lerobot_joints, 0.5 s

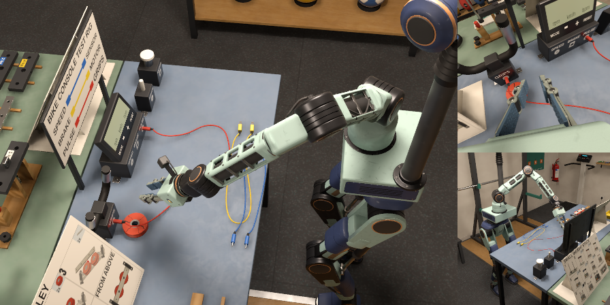R joints -62 50 -36 98 138 -18 -84, 638 244 110, 68 -23 -70, -27 -96 4, 32. Torso joints 395. Base. Camera 207 1069 1523, 13 -57 -81, -99 -17 -4
{"j1.pos": -62.4, "j2.pos": 50.0, "j3.pos": -36.2, "j4.pos": 97.7, "j5.pos": 138.3, "j6.pos": -18.4, "j7.pos": -84.4, "grip.pos": 23, "t1.pos": 395.0, "forward.pos": 0.0, "left.pos": 0.0, "turn_left.pos": 0.0}

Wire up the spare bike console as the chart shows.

{"j1.pos": -69.7, "j2.pos": 48.0, "j3.pos": -41.7, "j4.pos": 106.0, "j5.pos": 140.5, "j6.pos": -31.8, "j7.pos": -70.6, "grip.pos": 23, "t1.pos": 395.0, "forward.pos": 0.0, "left.pos": 0.0, "turn_left.pos": 0.0}
